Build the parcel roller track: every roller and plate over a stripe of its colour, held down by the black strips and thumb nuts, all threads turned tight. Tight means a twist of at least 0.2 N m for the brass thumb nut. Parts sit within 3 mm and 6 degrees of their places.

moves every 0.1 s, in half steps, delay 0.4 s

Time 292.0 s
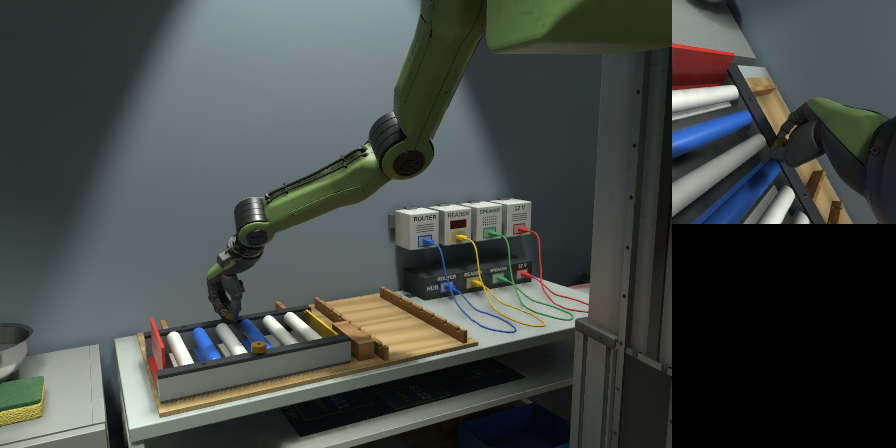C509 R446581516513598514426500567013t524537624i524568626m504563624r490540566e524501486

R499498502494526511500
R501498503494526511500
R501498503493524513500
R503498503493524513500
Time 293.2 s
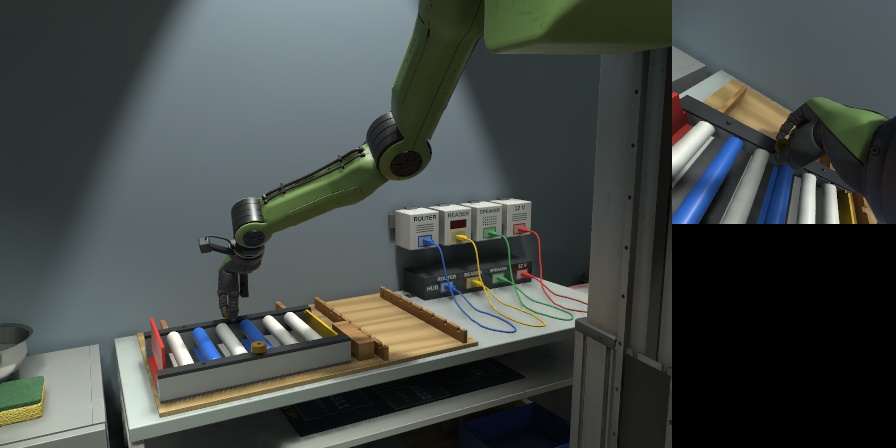C509 R445581516494600498463500593015t515535624i524566625m504565624r490540566e524501485

Rt508521492i498492498m501491497
Rt494501500i500498499m500497499
Rt489481508i501503501m500503501
R508498496t489479508i501505501m500505501
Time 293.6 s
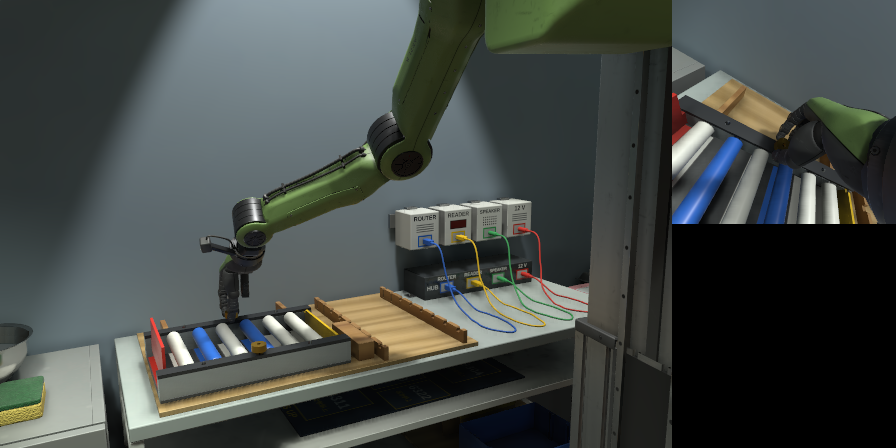C509 R445581516494600498464500593015t520535625i524566626m504564624r490540566e524501485

Rt489478507i501506501m500506501
Rt491481505i500506500m500505500
Rt489476503i500503499m501507500
Rt488482500i499499499
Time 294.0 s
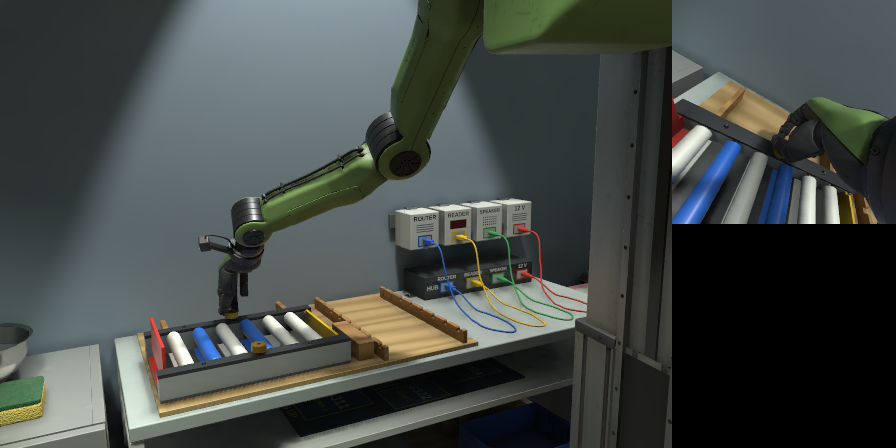C509 R444580517493600498464500593000t531552618i524564625m504562623r490540566e524500486

Rt493492500m502502501
Rt497496500i499504500m501504501
R499494497501500496500t501491500i500513500m501512501
R498484499503500492500t501484499i500520500m501518500
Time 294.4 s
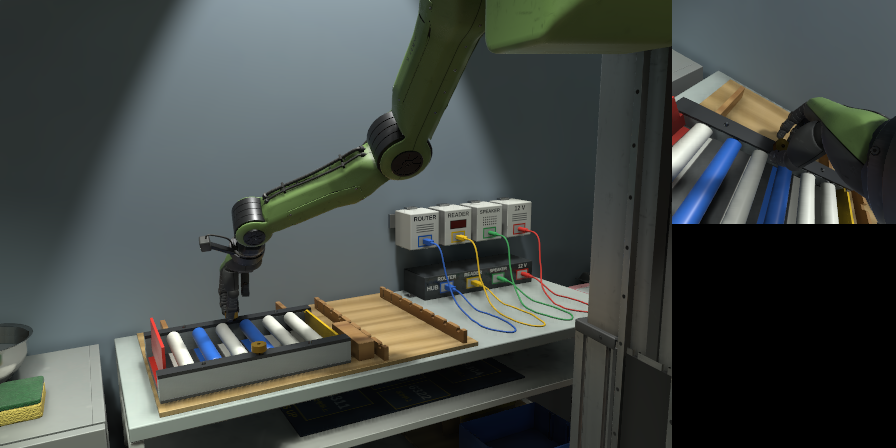C509 R445581516494600498465500594026t521529625i524571626m504570624r490540566e524501486

R496470501507500487500t501486500m501513500
R496454499509498482500m500506500
R499436496512492483500t500497500
R508426490515488488500
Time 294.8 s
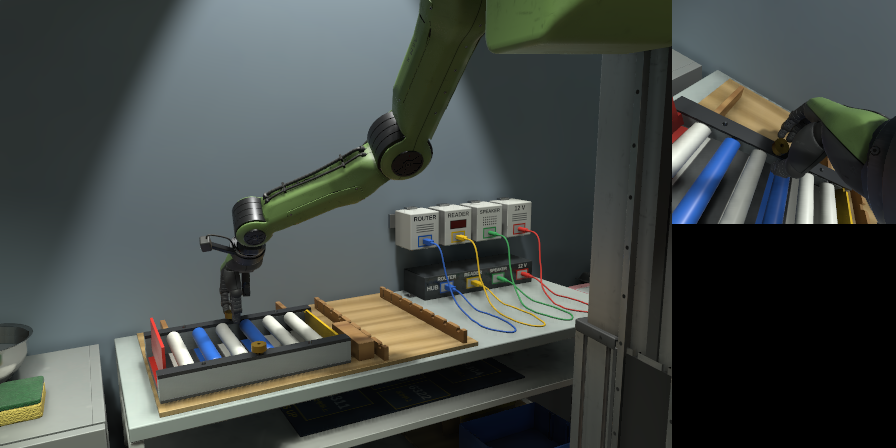C509 R445580516495600498465500594043t515518625i524575625m506577625r490540566e524501486

R523424483515482493500
R538430471515476495500
R549436458513472494500
R556442450511472493500
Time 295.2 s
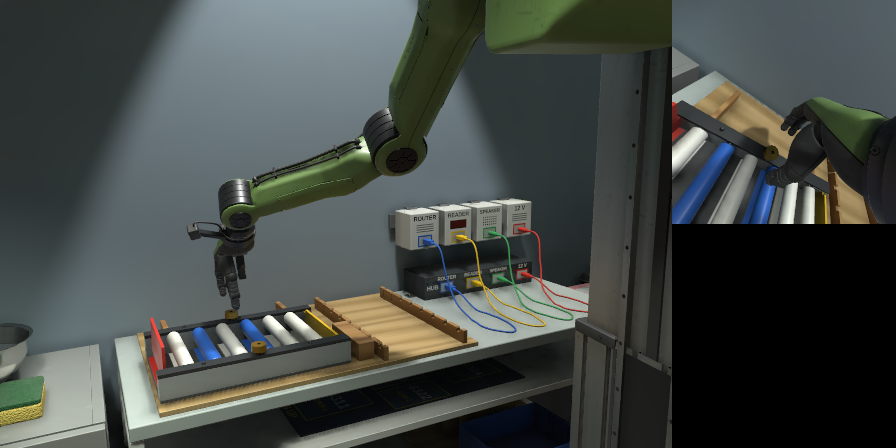C509 R445570516506600505462497593071t515504625i524590625m506590625r490540566e523499488

R560450445510474491500
R559460447506476489500
R546474459503482492500
R529488472499490496500
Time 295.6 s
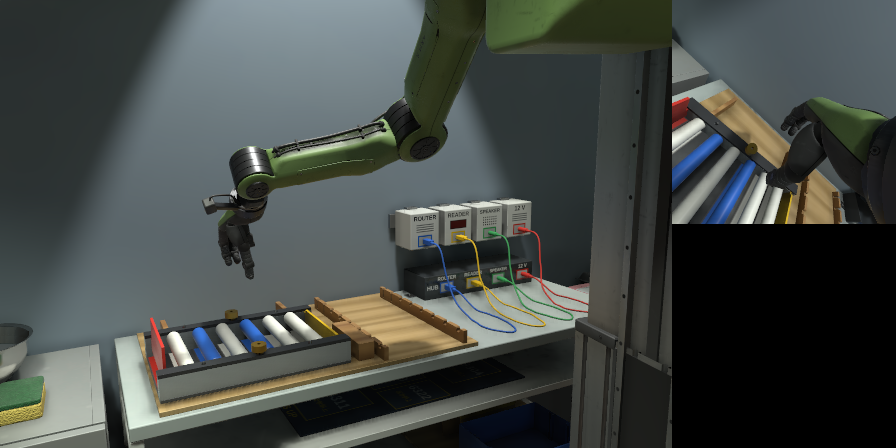C509 R453554511508598517447490584071t515504624i524590625m506590625r490540566e534493497

R511498487
hold
R501502498501500498500
hold
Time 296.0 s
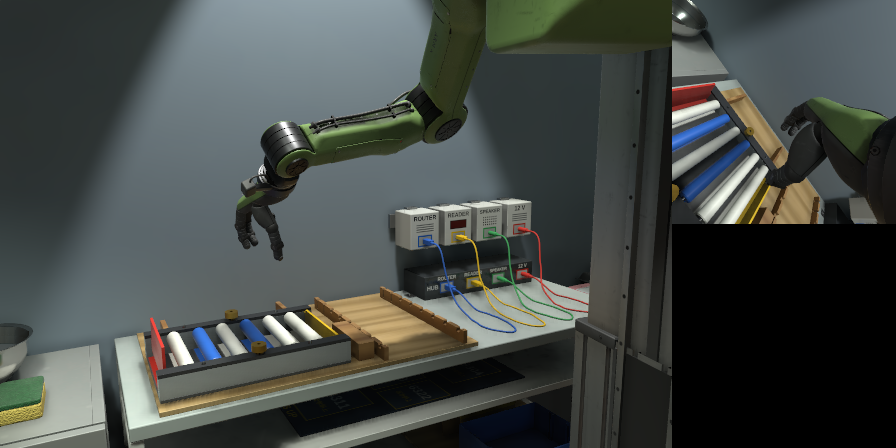C509 R465545501510596525432489573071t515504624i524590625m506590625r490540566e542486505

hold
R500500500
hold
hold
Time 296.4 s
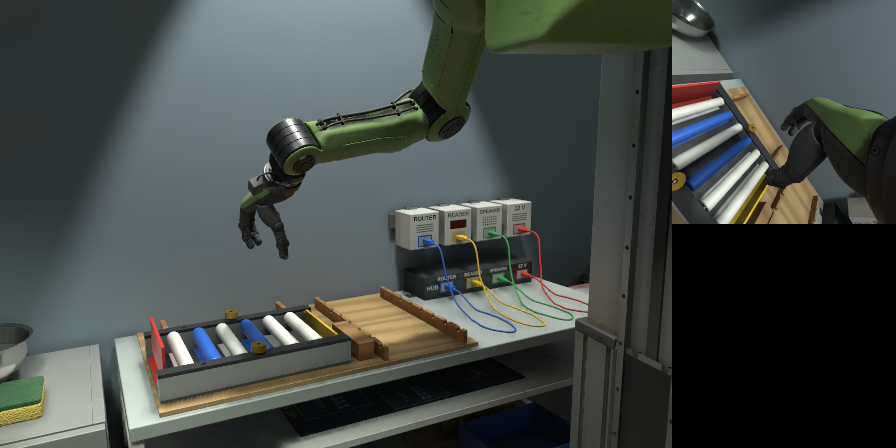C509 R467544499511596525431490572071t515504624i524590625m506590625r490540566e543486505

hold
hold
hold
hold
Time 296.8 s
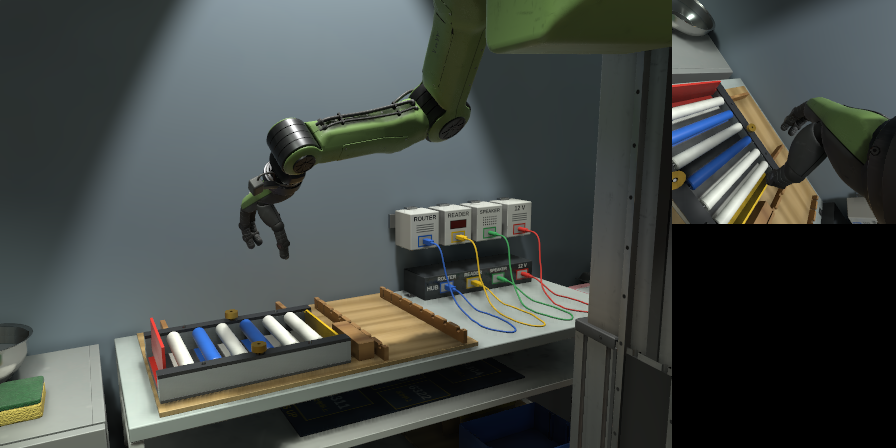C509 R467544499511596525431490572071t515504624i524590625m506590625r490540566e543486505

hold
hold
hold
hold
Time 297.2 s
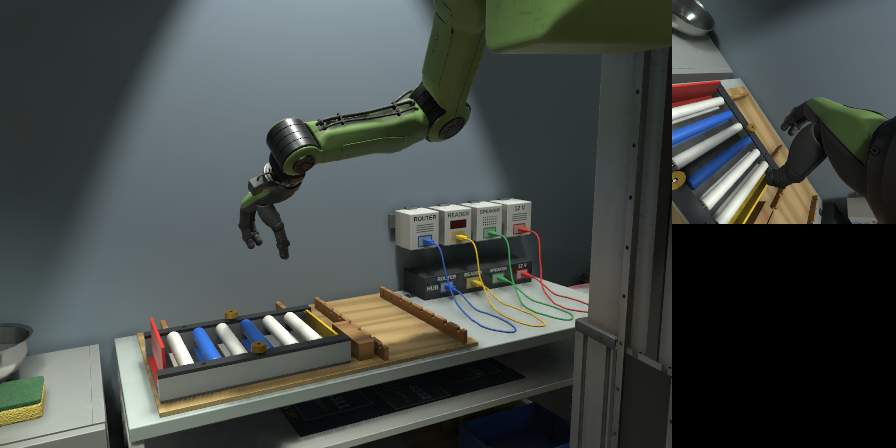C509 R467544499511596525431490572071t515504624i524590625m506590625r490540566e543486505

done
